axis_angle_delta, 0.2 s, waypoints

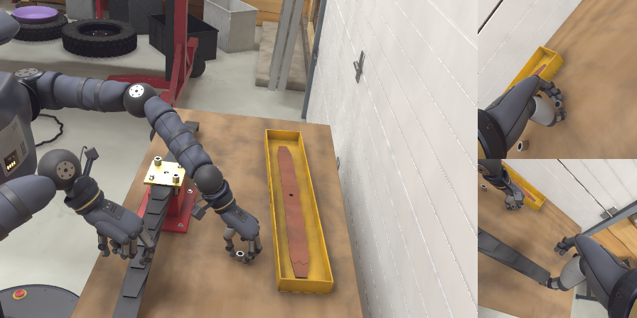R 493 -287 200, 0 0 -100, 100 0 0, 61, tips 15 9 125, 24 85 126, 6 85 126, -10 40 66, -22 39 60. L 715 -53 17, 0 0 -100, -97 25 0, 23, tips 15 -27 124, 24 -65 126, 7 -65 126, -10 -40 66, -22 -39 60. Base. Camera 731 -982 892, -4 85 -53, 99 10 8

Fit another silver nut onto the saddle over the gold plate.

right position: 0.0 0.0 0.0; thumb: 0.0 0.0 0.0; index: 0.0 -0.1 0.0; middle: 0.0 0.0 0.0; little: 0.1 0.0 -0.1
left position: 0.0 0.0 0.0; gripper: 1.3; thumb: 0.0 -0.5 0.0; index: 0.0 0.6 0.0; middle: 0.0 0.6 0.0; ring: 0.0 0.0 -0.1; little: 0.0 0.0 0.0
base: 0.0 0.0 0.0
